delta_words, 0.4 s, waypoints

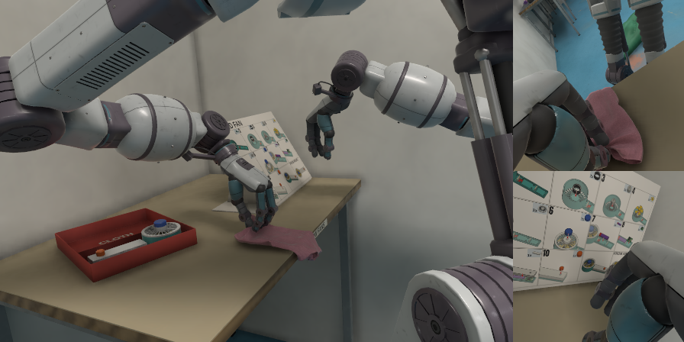R 176 198 1111, 0 100 1, -38 -1 92, 32, tips 22 32 153, 30 84 155, 6 84 154. L -35 320 885, 0 100 1, -89 0 46, 0, tips 22 -49 152, 29 -68 154, 6 -69 153. Base. Camera 358, -2 21 98, 100 8 0

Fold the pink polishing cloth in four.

R right 0t500500500i500500500m500500500 L left 14 down 9 away 6 tipaway 0 open 1t501486495i500510496m499504499 B500500500
